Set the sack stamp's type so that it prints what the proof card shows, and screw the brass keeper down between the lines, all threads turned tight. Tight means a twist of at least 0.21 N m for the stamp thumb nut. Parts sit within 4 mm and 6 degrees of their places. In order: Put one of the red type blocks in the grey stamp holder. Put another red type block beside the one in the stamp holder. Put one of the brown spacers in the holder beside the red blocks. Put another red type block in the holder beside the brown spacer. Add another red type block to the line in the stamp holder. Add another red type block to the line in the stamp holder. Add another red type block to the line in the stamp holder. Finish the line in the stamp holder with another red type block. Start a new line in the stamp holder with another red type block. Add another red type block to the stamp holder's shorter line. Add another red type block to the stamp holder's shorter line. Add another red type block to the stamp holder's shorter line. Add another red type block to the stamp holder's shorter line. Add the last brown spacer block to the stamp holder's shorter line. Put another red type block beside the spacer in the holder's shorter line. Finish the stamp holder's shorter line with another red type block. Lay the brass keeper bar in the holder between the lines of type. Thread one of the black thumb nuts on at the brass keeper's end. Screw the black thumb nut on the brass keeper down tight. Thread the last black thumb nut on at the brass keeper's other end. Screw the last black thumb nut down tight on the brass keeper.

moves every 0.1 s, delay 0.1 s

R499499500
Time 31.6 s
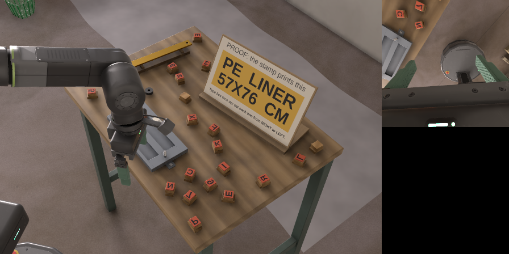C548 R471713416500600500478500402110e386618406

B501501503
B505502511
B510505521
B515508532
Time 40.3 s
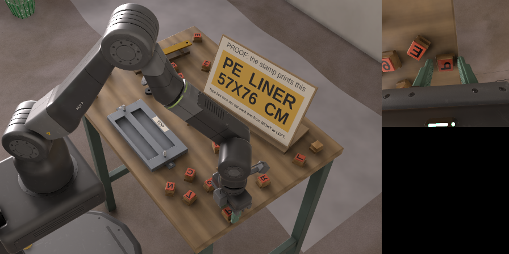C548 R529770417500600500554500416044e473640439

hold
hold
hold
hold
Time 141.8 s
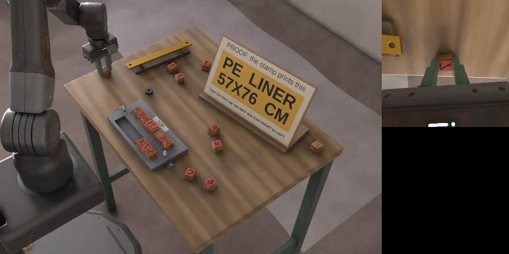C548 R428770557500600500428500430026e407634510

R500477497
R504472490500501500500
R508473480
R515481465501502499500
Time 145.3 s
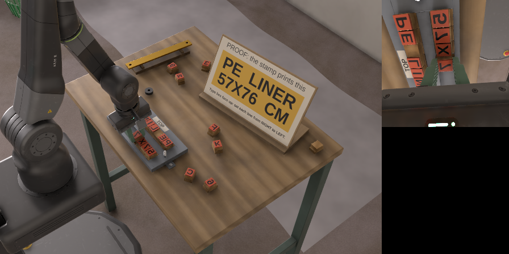C548 R463767480509599507420512441026e430620473

R501507501493500509500
R501505500495500507500
R500501500
hold
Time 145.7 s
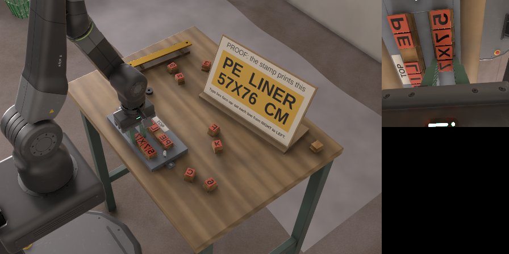C548 R463769480500600500420500440026e434622476

hold
R499500500500500500518
hold
hold
hold
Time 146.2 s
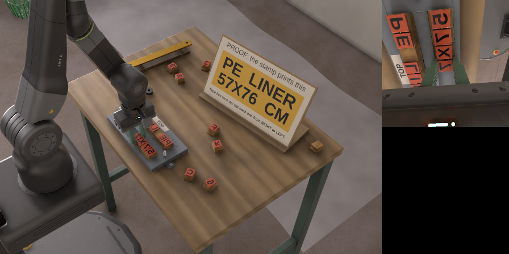C548 R463769480500600500420500440032e434622476

hold
hold
R500498499
R501491499
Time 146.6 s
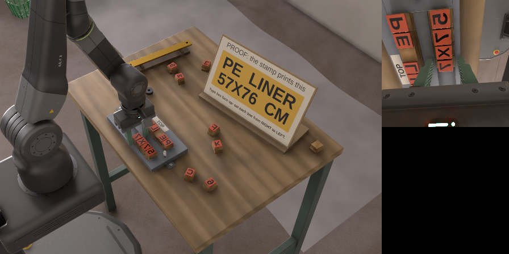C548 R463769480500600500420500440044e434622476

R503483498
R510481491
R521485483
R534491474
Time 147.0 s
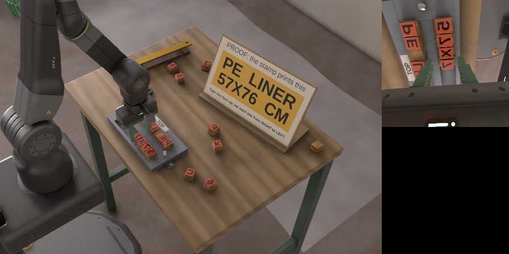C548 R468761476500600500420500440044e430619468

R542496468
R546499464
R547500463
R547500463
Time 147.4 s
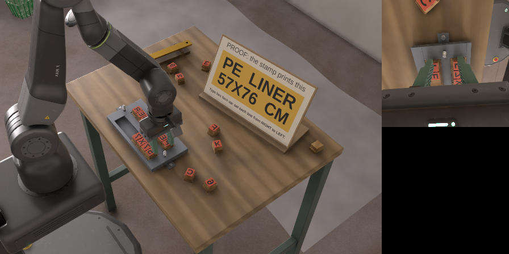C548 R488760461500600500420500440044e441622461

R547500464
R546500465
R542501468
R534502473500499500500
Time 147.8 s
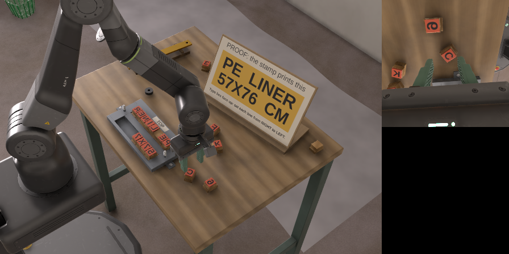C548 R509760446500600500420500440044e454627455

R526503480
R516505488
R507506494
R502504497
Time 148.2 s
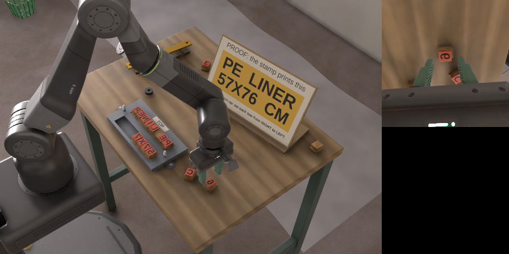C548 R517762440499600501421500439044e460630452

hold
hold
R499499501
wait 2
R498499501
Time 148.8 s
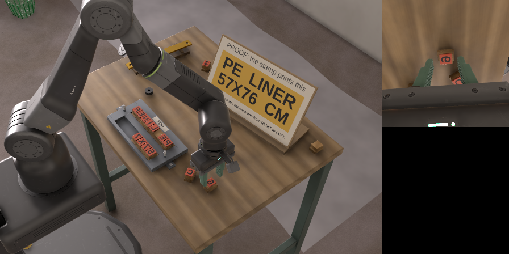C548 R517763440500600500420500439044e462631452

hold
hold
R498499500
hold
R499499500
